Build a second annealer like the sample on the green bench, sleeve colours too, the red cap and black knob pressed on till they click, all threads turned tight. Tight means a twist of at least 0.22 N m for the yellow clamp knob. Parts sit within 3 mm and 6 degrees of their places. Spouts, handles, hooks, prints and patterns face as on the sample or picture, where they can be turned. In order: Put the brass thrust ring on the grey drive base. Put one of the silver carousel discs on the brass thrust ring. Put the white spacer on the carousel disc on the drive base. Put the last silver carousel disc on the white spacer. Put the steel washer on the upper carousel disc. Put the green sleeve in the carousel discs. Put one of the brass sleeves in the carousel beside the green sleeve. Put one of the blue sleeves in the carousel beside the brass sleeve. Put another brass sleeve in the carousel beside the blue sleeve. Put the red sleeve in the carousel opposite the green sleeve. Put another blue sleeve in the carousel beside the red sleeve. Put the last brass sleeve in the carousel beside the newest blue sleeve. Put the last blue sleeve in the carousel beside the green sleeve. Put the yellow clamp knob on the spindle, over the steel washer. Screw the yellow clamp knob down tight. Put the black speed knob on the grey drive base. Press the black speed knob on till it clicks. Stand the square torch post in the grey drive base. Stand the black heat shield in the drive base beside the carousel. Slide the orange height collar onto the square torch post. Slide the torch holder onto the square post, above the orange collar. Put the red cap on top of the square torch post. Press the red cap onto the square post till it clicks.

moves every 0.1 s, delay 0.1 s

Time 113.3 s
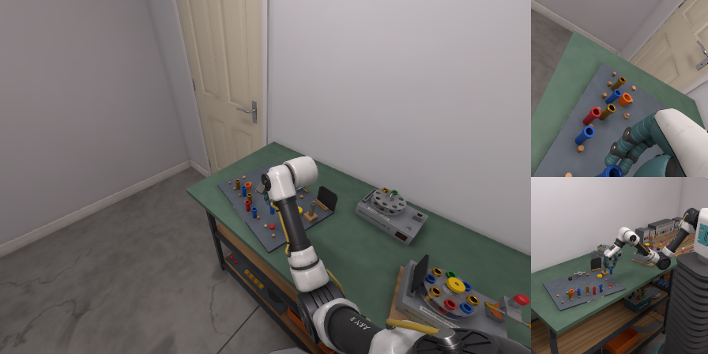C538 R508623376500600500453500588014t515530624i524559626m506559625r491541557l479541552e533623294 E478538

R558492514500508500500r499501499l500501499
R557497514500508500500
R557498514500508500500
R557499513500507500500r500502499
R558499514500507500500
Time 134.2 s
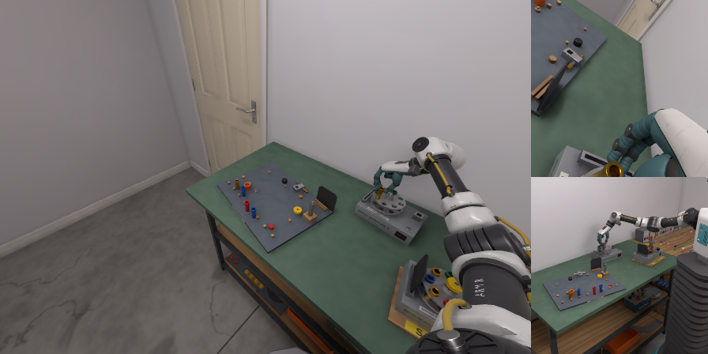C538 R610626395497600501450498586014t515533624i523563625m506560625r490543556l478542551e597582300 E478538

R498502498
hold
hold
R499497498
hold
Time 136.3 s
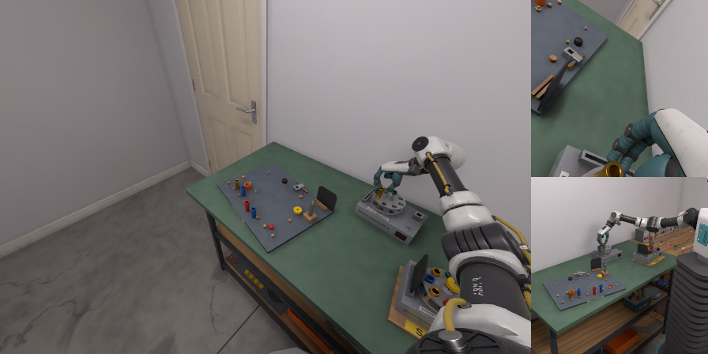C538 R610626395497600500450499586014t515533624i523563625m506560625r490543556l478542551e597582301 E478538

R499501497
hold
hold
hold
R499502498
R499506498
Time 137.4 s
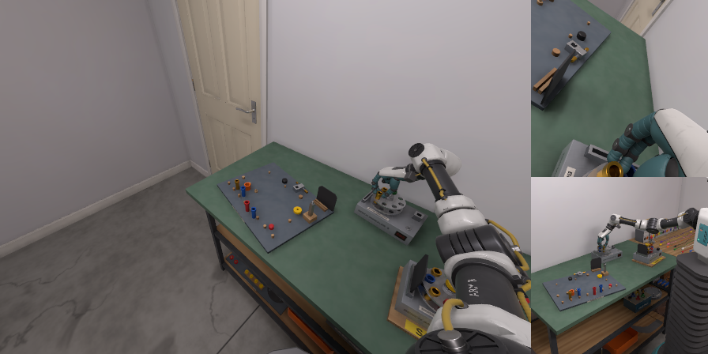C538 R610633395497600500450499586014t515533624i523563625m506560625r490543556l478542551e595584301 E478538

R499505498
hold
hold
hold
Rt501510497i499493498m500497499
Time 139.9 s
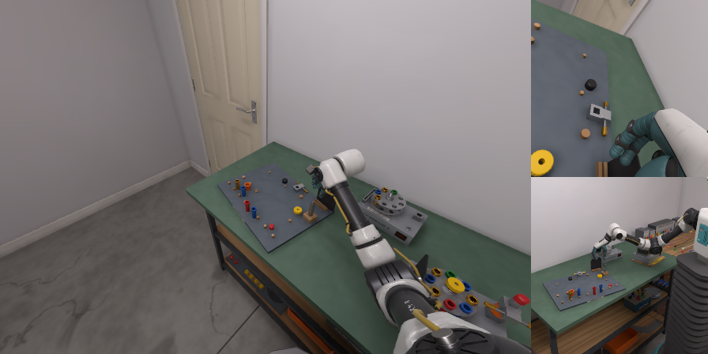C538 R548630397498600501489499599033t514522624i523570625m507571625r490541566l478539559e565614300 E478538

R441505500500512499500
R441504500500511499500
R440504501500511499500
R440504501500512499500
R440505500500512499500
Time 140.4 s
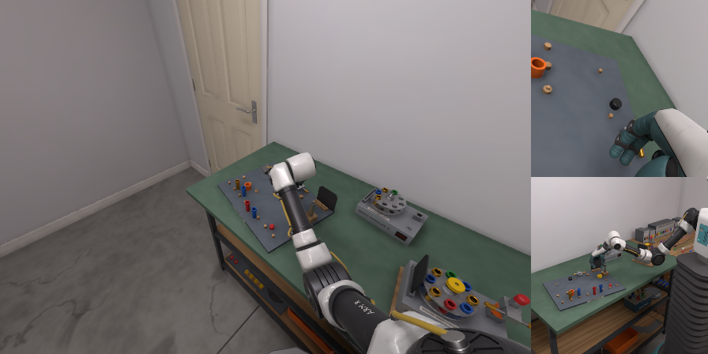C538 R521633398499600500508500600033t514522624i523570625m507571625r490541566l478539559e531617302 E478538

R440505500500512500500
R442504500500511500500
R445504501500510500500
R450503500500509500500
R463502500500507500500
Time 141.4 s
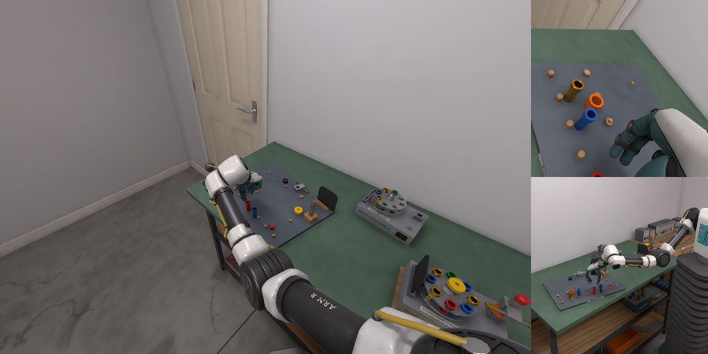C538 R483637399500600499534501594033t514522624i523570625m507571625r490541566l478539559e501605302 E478538

hold
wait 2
R501499499
hold
R501499499
hold
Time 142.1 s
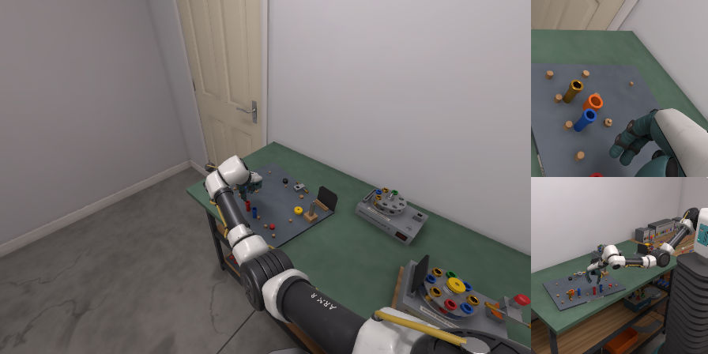C538 R483637400500600500534500594033t514522624i523570625m507571625r490541566l478539559e501605302 E478538

hold
R499503498
R499509498
R499517498
R500520498
R500519498
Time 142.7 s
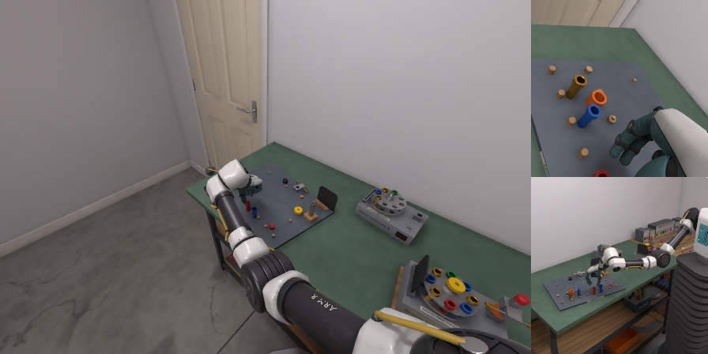C538 R483641399500600500534500594033t514522624i523570625m507571625r490541566l478539559e501606301 E478538

R500515498500500500500
R499507499
hold
hold
hold
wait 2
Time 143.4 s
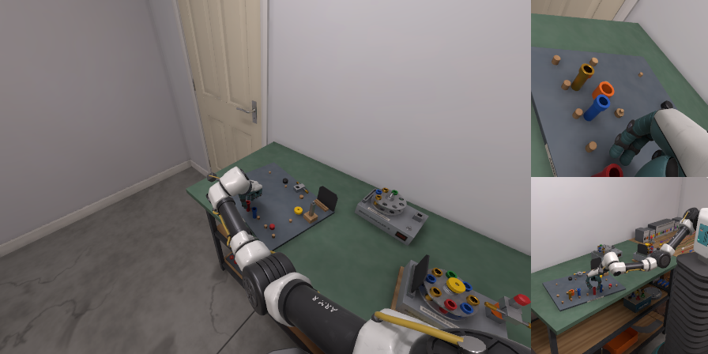C538 R483647399500600500534500594033t514522624i523570625m507571625r490541566l478539559e502607301 E478538

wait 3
Rt501505500i500496500m500495500
hold
Rt500505500i501496500m500495500
Rt500504500i500496500m500495500
Rt500504500i500496500m500495500
Rt500504500i500496500m500495500
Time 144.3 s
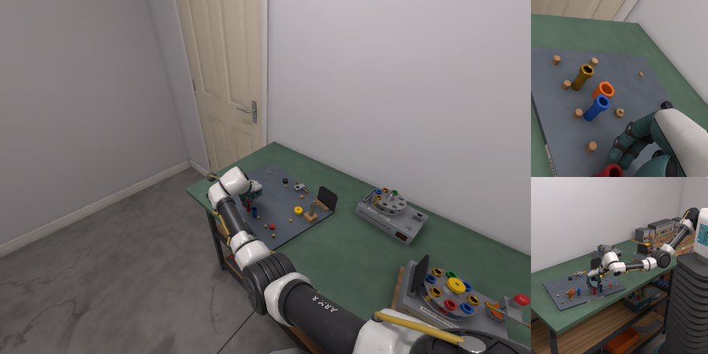C538 R483647399500600500534500594023t515528624i524566625m506565625r490541566l478539559e502607301 E478538

Rt500504500i500496500m500495500
Rt500499500i500496500m499500500
Rt500504499i500499500m500498499
Rt501510497i499498499m500496498r500500498l501500498
Rt501515496i499496499m500494498r500500497
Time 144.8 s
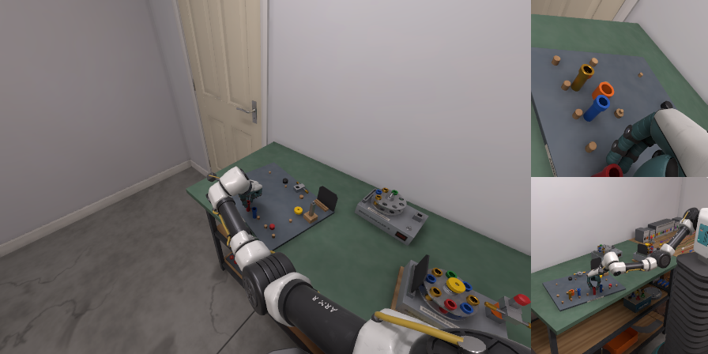C538 R483647399500600500534500594017t515529625i524561626m506561626r490541566l478539559e502607301 E478538

Rt501511497i499496498m500495498l501500497
Ri499495498m499494497r500500497
Ri499494498r500500497l501500498
R499494499t501510497l500500498
R499487499t501511497m500495498r500500497l500500498
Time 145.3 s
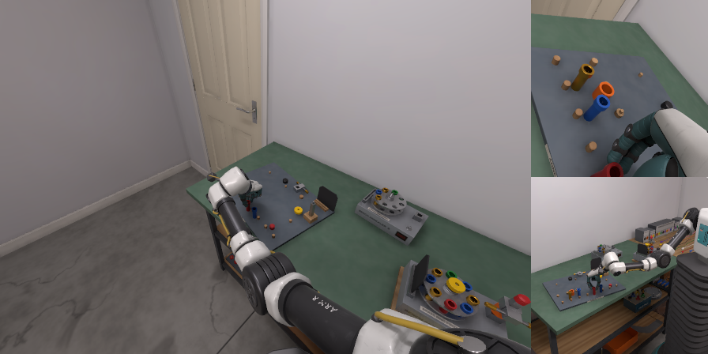C538 R483647399500600500534500594015t515532624i523562625m506560625r490540561l479539556e502607301 E478538

R501474499500501500500l500500498
R504461498500502500500r500501497l500501498
R515453497500505500500l500501498
R529453496500510500500t501512496i499494498m500494498
R545464495500515500500t501513496i499493498r500501499l500501499
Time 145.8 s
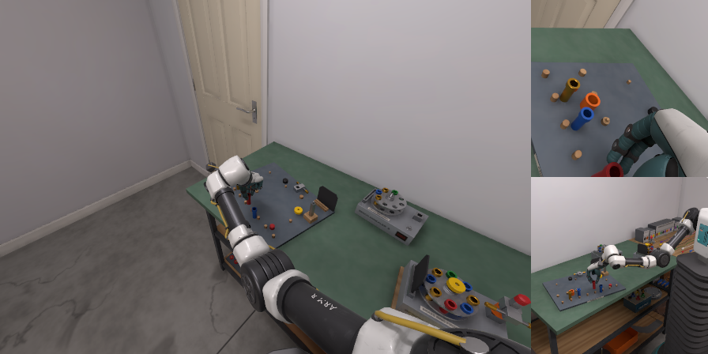C538 R485635399500600500536500593015t515532624i524562625m506560625r490541558l479540552e501605302 E478538

R555477494500519500500t501514496l500501499
R561489493499521499500l500501499
R563494493499522499500m500493497r499501499
R562495494500522499500t501513496
R562494494500522499500
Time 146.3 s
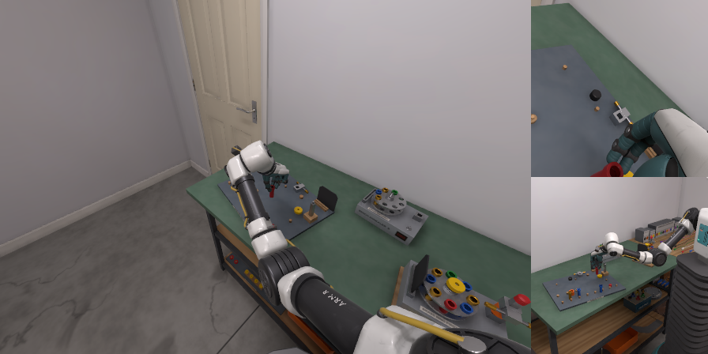C538 R510625397500600500562500578014t515532624i524562625m506560625r490542556l478541551e511608305 E478538

R562495493500522500500
R561494493500521500500
R562495493500521499500
R562495493500522499500
R562495493500522500500
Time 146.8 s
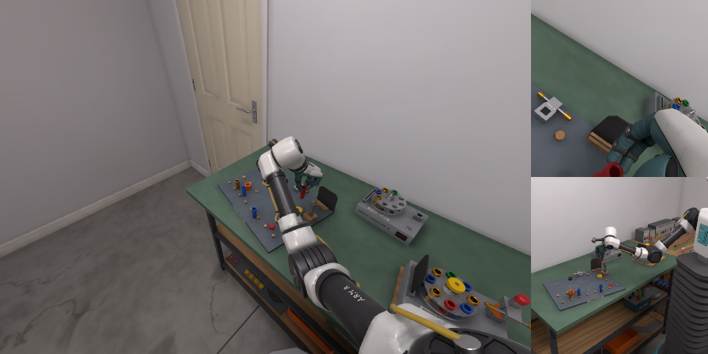C538 R539624394500600500585500552014t515532624i524562625m506560625r490542556l478542551e528610309 E478538

R563494493500522500500
R562494493500521499500
R562495493499521499500
R561495493500522499500
R562494493500522500500
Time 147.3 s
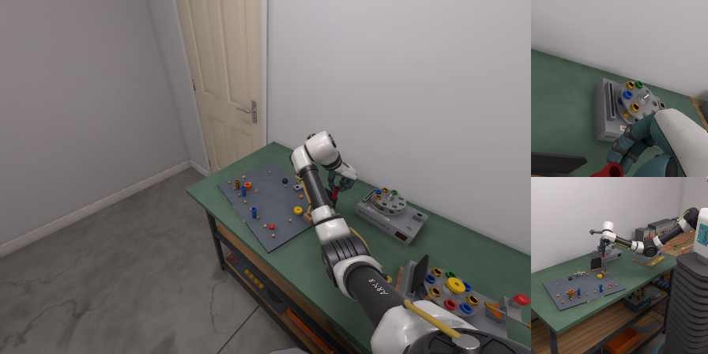C538 R569622391500600500598500519014t515532624i524562625m506560625r490542556l478542551e546606313 E478538

R562494493500522500500
R562494493500521500500
R560495494500521499500
R557495494500520499500
R547495494500517499500
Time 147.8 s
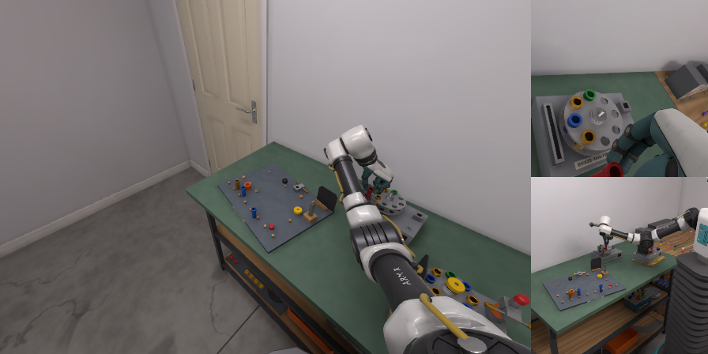C538 R598621389500600499599500484014t515532624i524562625m506560625r490542556l478542551e561597316 E478538

R533496495501512500500
R517497496501506500500
R507497497
hold
R499498498500500499500
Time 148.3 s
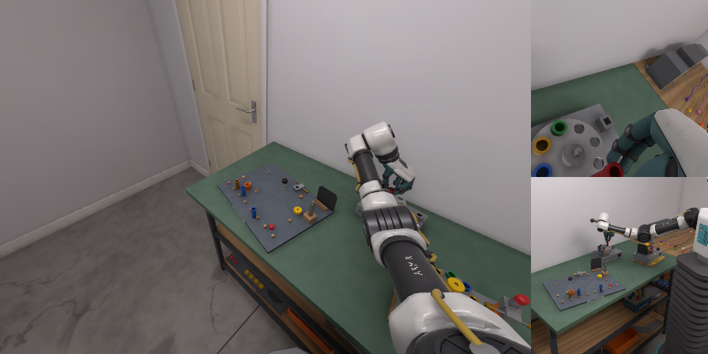C538 R612620387500600500594500466014t515532624i524562625m506560625r490542556l478542551e565589319 E478538

hold
hold
R499502498
R498506498500500499500
R498510497
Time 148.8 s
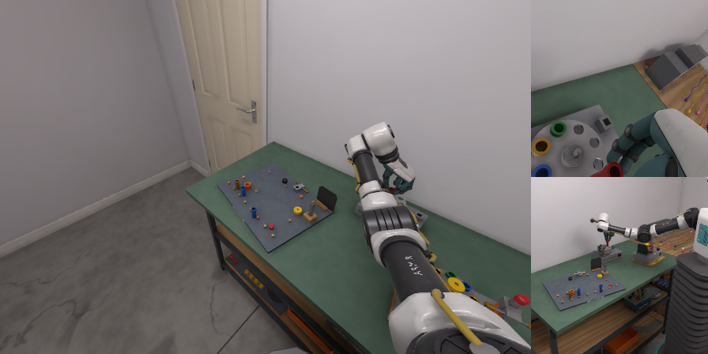C538 R613620387500600500594500466014t515532624i524562625m506560625r490542556l478542551e565589319 E478538

R498512497
R499510498501500499500
R499508498
R500505498
R500504498
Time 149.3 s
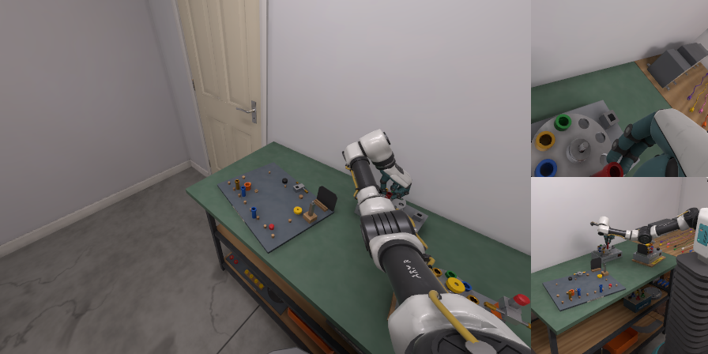C538 R612626387502600500594498466014t515532624i524562625m506560625r490542556l478542551e565591318 E478538

hold
hold
Ri499492497
hold
hold
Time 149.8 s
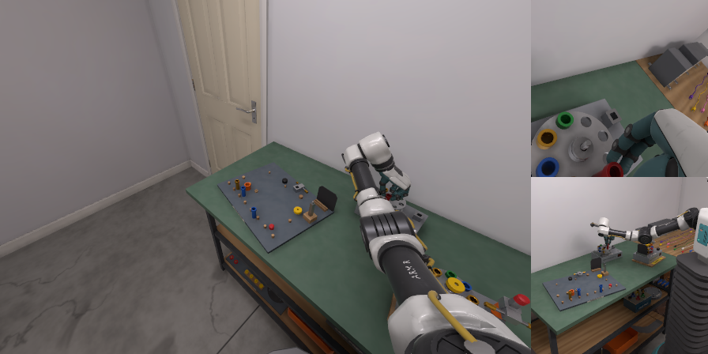C538 R612628387502600500594498466014t515532624i524562625m506560625r490542556l478542551e565592318 E478538

hold
hold
hold
R499497497
hold
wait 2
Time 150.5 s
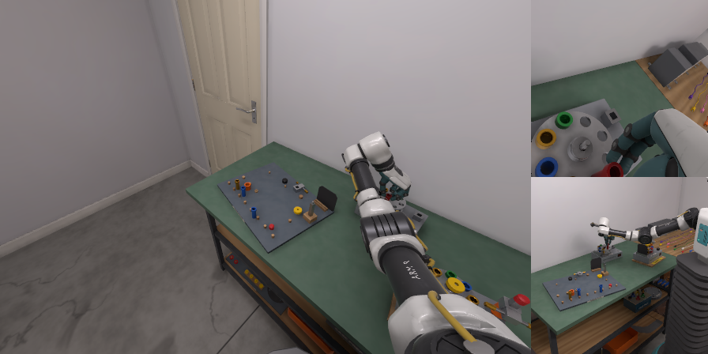C538 R612627387502600500594498466014t515532624i524562625m506560625r490542556l478542551e565592318 E478538

R499502498
R499507498
R499511498
R499511498
R499510498
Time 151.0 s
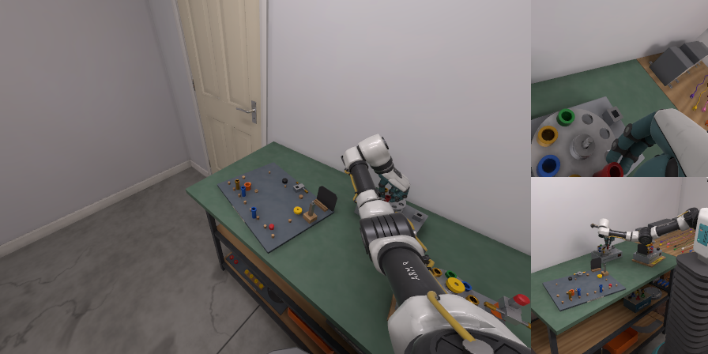C538 R612630387502600500594498466014t515532624i524562625m506560625r490542556l478542551e565593317 E478538

R499509498
R499507499
R499505499
hold
Rt503513496m500494498
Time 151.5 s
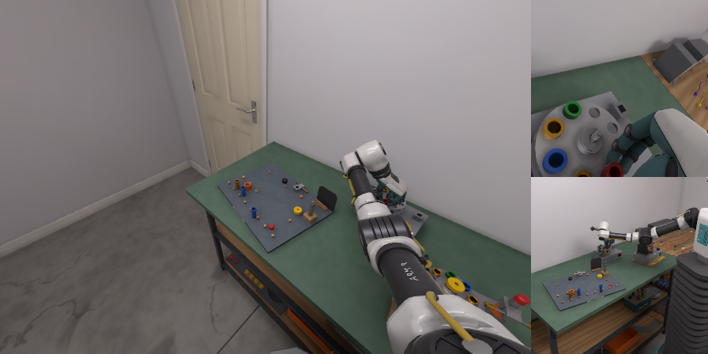C538 R612635387502600500594498466014t515532624i524562625m506560625r490542556l478542551e564594317 E478538

hold
hold
hold
Rt500507498i499496499m500497499
R499498498500499500500t499500500i500499500m500501500
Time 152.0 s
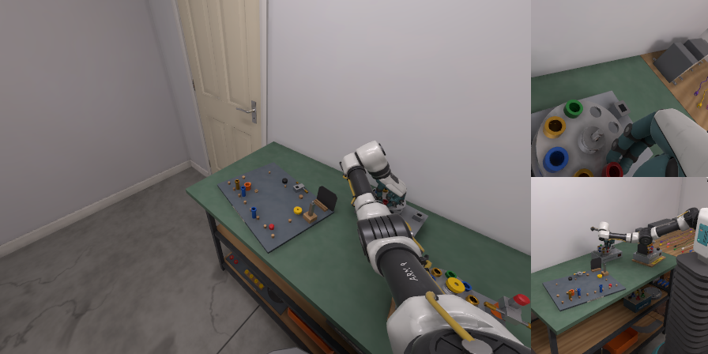C538 R612635387502600500594498466014t516532624i524562625m506560625r490542556l478542551e564594317 E478538

Rt500498500i500502500m500502500
R500497498t500496500i500504500m500504500
R500491498500501500500t500496500i500505500m500504500
R498483498t500499500i500501500r500500501l500500501
R492469498500499500500t500496500i500504500m500507500r500498503
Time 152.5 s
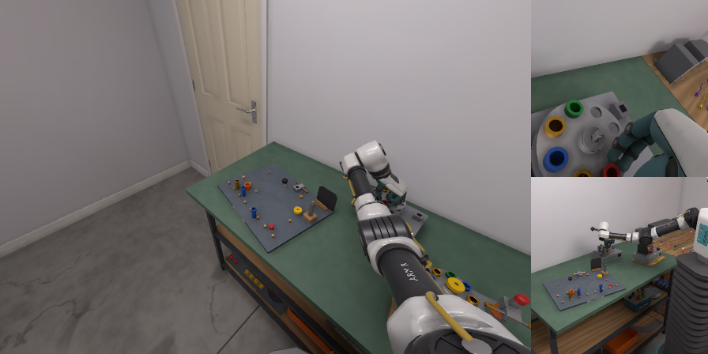C538 R612635387502600500594498467022t515527624i524566625m506564625r490542556l478542551e564594317 E478538

R483461498500496500500t500496500r500498506l501498505
R465466499500492500500i499504500r500499504l501499503
R449482499500488500500r500500503l501498505
R438497500500485501500r500500502l500499504
R436504500500485500500l500499504
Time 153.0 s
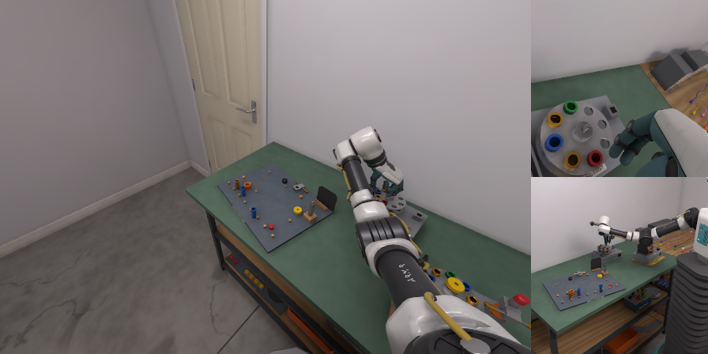C538 R601622387502600500597498475032t515523624i524570625m506571625r490541561l478540555e562596316 E478538

R436507500500485501500r500500502
R437508499499485500500r500500502l501500501
R438506499500484501500r500500502
R437507500500484500500r500500502
R437507500500485501500
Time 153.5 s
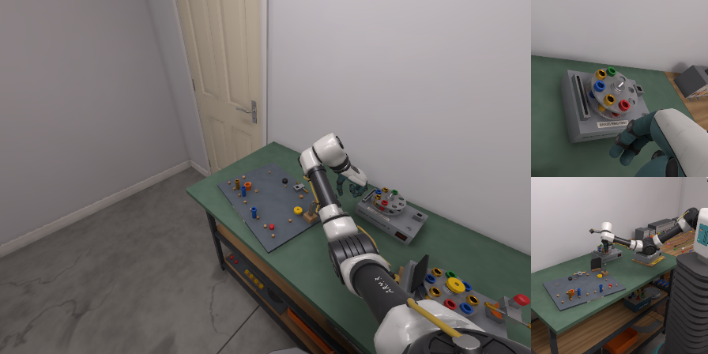C538 R572625388502600500600498500033t515523624i523570625m506571625r490540565l479539559e547607312 E478538

R436507500500485501500
R437507500500485501500
R437507500500485500500
R437507500500485500500
R437507500500485500500
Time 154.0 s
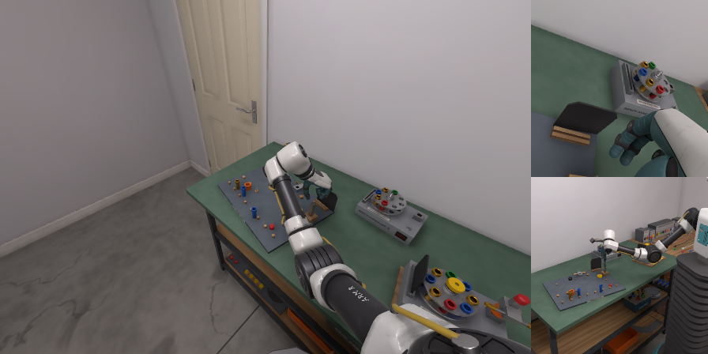C538 R542629389501600500597499525033t515523624i523570625m506571625r490540566l479539559e528611308 E478538

R437507500500484501500
R436507500500484501500
R437507500500485501500
R438507500500485500500
R441506500500486500500
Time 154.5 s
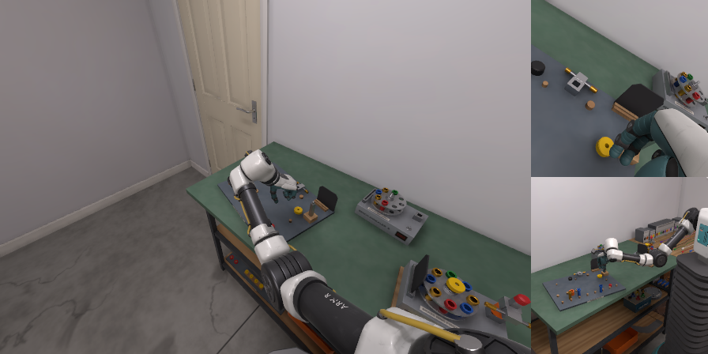C538 R513633390500600500588500548033t515523624i523570625m506571625r490540566l479539559e510609303 E478538

R446505500500487500500
R458504500500490501500
R473502500501493501500
R487500499
hold
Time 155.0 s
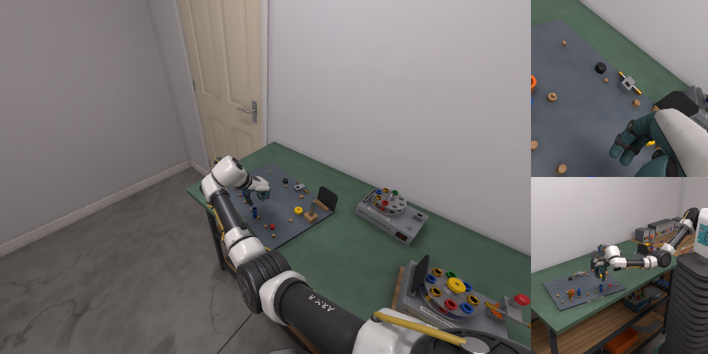C538 R491636390500600500577500564033t515523624i523570625m506571625r490540566l479539559e499605301 E478538

R500499498500500500500
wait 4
R500498499
hold
hold
R500504499
R500510499
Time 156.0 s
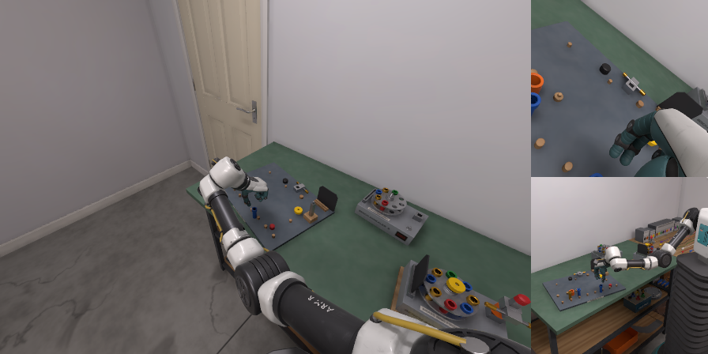C538 R490637390500600500577500564033t515523624i523570625m506571625r490540566l479539559e498605300 E478538

R500518498
R499521498
R499520498
R499515499
R500508499
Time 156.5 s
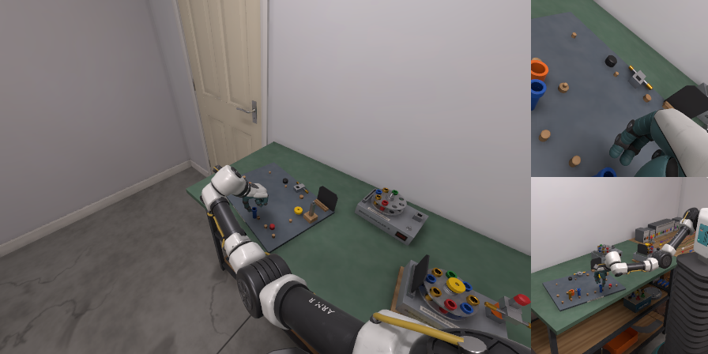C538 R490645390500600500577500564033t515523624i523570625m506571625r490540566l479539559e499606299 E478538

hold
hold
hold
Rt500505500i500496500m500495500
hold
Ri500496500m500495500
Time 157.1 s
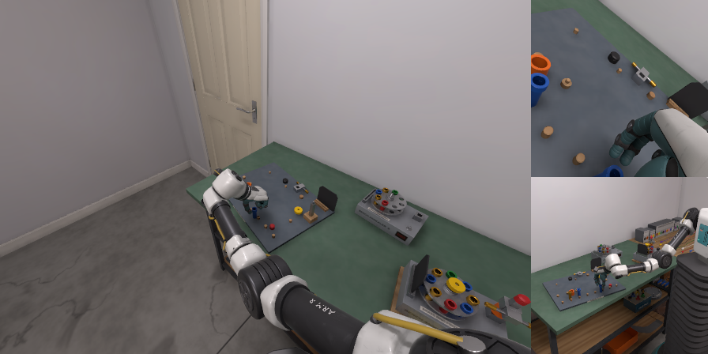C538 R490648390500600500577500564031t515524624i523570625m506570625r490540566l479539559e500607299 E478538

Rt500504500i500496500m500495500
Rt500504500i500496500m500495500
Rt500504500i500496500m500495500
Rt499504500i500496500m500494500
Rt499499500i500496500m500500499
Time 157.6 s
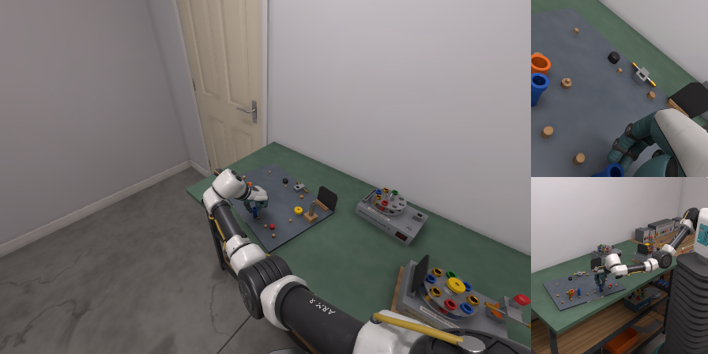C538 R490648390500600500577500564018t516530625i523563625m506562626r490540566l479539559e500607299 E478538

Rt500503499i500499500m500498499
Rt501510497i500499499m500496498r500500499l500500499
Rt502515496i499497499m500493498r500500497l500500497
Rt501516496i499494498m499492497l501500497
Rt501514496r500500497
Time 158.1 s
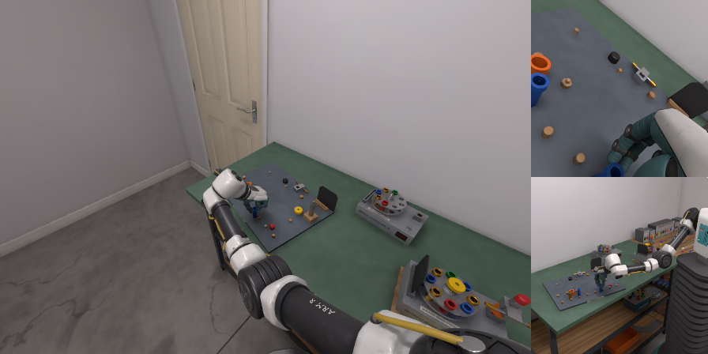C538 R490648390500600500577500564015t516531624i524562625m507561626r490540565l479539558e500607299 E478538

Ri499493498m499491496r500500497l501501497
R499496498
R499492498r500500497l500500498
R500485499m500492497r500501497l500500498
R503474503500498500500
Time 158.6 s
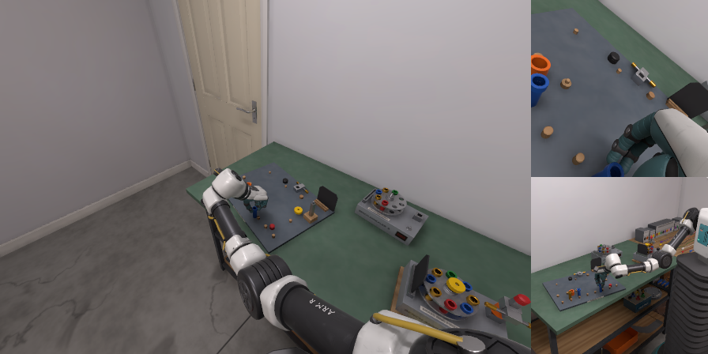C538 R490647390500600500577500564014t516532624i524562625m506561625r490540560l479540554e500607299 E478538

R508464508500496500500
R518462518500492500500r500501498l500501499
R526466527500489500500
R533469533500487500500
R534470534500486500500r500501499l500501499
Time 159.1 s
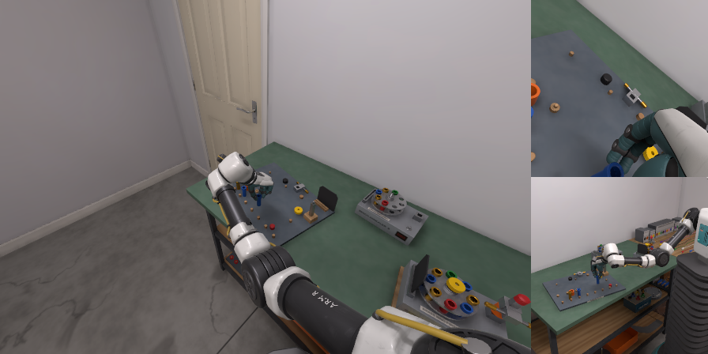C538 R496633396500600500570500571014t516532624i524562625m506561626r490542557l478541552e503604304 E478538

R532472532500487500500
R528475528501488500500
R519481520501491500500
R512486512501494500500
R505492505
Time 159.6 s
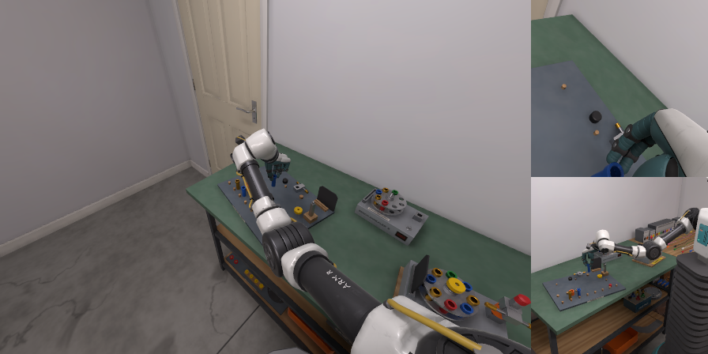C538 R510622411500600500555500584014t516532624i524562625m506561626r490543556l478541551e512597315 E478538

hold
hold
hold
B501500497
B502500488
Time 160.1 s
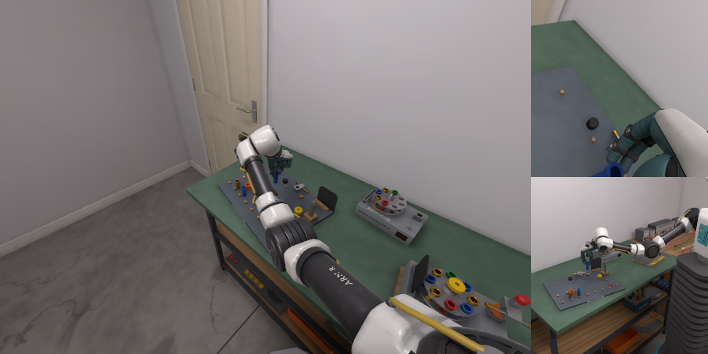C538 R511620412500600500553500585014t516532624i524562625m506561626r490543556l478541551e514596316 E478538

B505499475
R500498499 B507499462
B510499450
B511499439
B513498430
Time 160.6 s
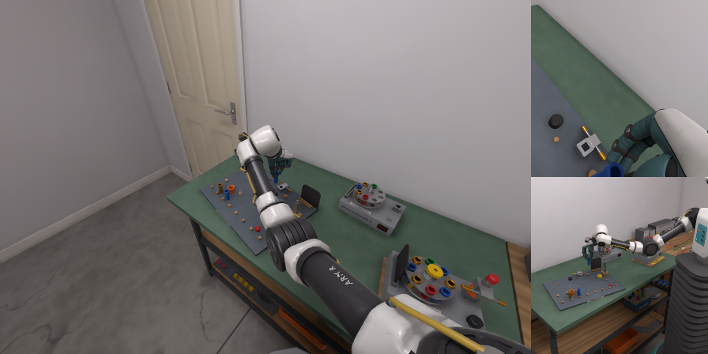C538 R511620413500600500553500585014t516532624i524562625m506561626r490542556l478541551e512596316 E478538

B514498425
B515497420
B516497419
Rt500513496i499493498 B515498421
B514498425
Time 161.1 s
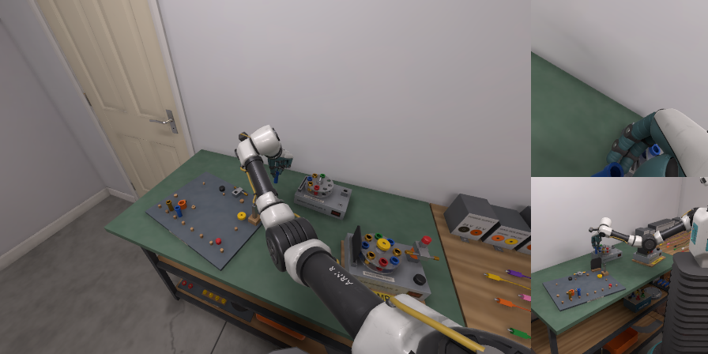C538 R511620413500600500553500585014t516532624i524562625m506561626r490542556l478541551e514596316 E478538

B513498430
B512498439
B509499449
B507499460
B505499474
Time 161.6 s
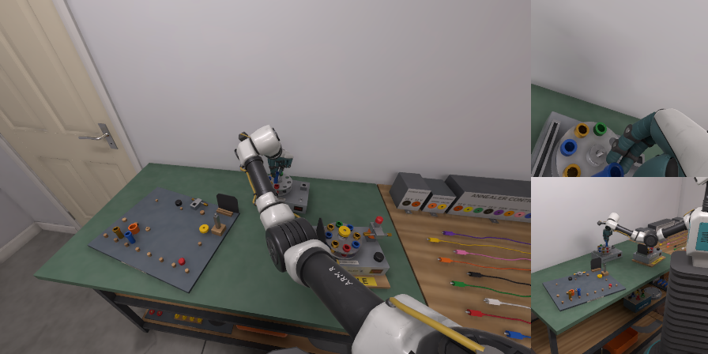C538 R511621412500600500553500585014t515532624i524562625m506561626r490543556l478541551e512596315 E478538

B503500488
hold
R499498498500500499500
hold
hold
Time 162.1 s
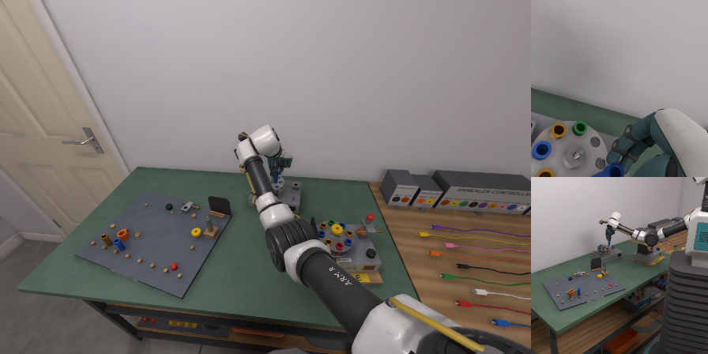C538 R511620412500600500553500585014t515532624i524562625m506561626r490542556l478541551e514596316 E478538

hold
R501502498501500500500
R502506498
R503510497502500499500
R503511498
R501511498
